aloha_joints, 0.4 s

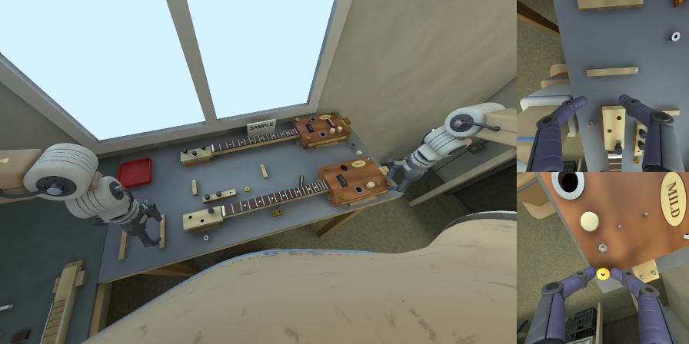R joints 65 80 -94 81 -61 0 117, 267 -589 66, 0 0 -100, 90 -43 0, 20, tips 0 -18 145, 0 18 146. L joints 88 37 -114 120 -68 -14 -10, 296 250 102, 0 0 -100, 100 0 0, 47, tips 0 32 146, 0 -32 146. Torso joints 652. Base. Head -14 57. Camera 83 -19 647, 52 -13 -84, -25 -97 0
[1.539, 0.643, -1.997, 2.086, -1.186, -0.238, -0.169, 0.37, 0.000, 0.032, 0.146, 0.000, -0.032, 0.146, 1.129, 1.397, -1.635, 1.417, -1.063, -0.002, 2.040, 0.16, 0.000, -0.018, 0.145, 0.000, 0.018, 0.146, 0.652, 0.000, 0.000, 0.000, -0.250, 1.000]

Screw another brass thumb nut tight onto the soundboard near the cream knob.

[1.548, 0.645, -1.993, 2.094, -1.192, -0.232, -0.162, 0.38, 0.000, 0.032, 0.145, 0.000, -0.032, 0.146, 1.304, 1.401, -1.840, 1.435, -1.034, 0.022, 1.091, 0.18, 0.000, -0.020, 0.145, 0.000, 0.020, 0.146, 0.649, 0.000, 0.000, 0.000, -0.249, 1.000]
